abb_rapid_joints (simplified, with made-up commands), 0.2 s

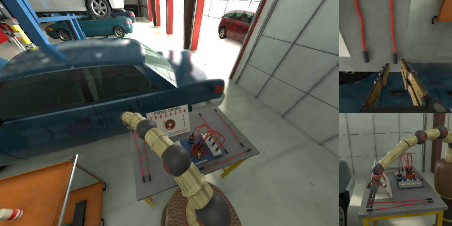R joints -22 63 22 38 -9 40 24, 853 312 58, 30 2 -95, -7 100 0, 36. Torso joints 384. Base. Camera 59 171 1009, 66 -23 -72, -32 -95 1
MoveAbsJ [-22.4,63.4,22.1,38.1,-8.5,39.9,24.2], v10, fine, tool0;
g_MoveTo 35.5;
Set_torso [384.2];
Set_base [0.0,0.0,0.0];

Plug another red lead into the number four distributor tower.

MoveAbsJ [-22.4,64.9,22.9,38.0,-8.3,37.5,24.4], v150, fine, tool0;
Set_base [0.0,0.1,0.0];
